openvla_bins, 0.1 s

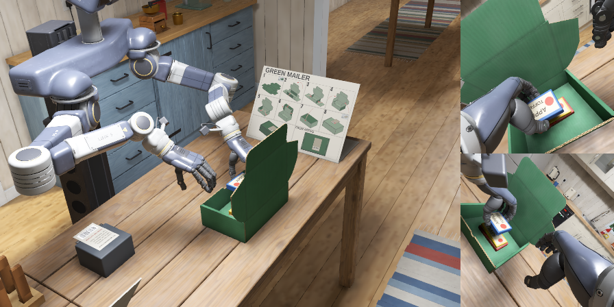R -94 91 1371, 19 86 47, 96 -7 -27, 68, tips 15 5 124, 21 88 125, 4 88 125, -12 89 122, -28 91 109. L 41 86 1506, -1 93 37, -78 -24 58, 52, tips 15 -9 124, 21 -76 125, 4 -76 125, -12 -76 122, -28 -72 109. Base. Camera 959, -6 -86 -50

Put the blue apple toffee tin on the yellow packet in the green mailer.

128 128 128 128 128 128 181 128 128 128 128 128 128 128 128 128 128 128 128 128 128 128 129 129 127 128 128 128 98 128 128 128 128 128 128 128 128 128 128 128 128 128 128 128 128 128 128
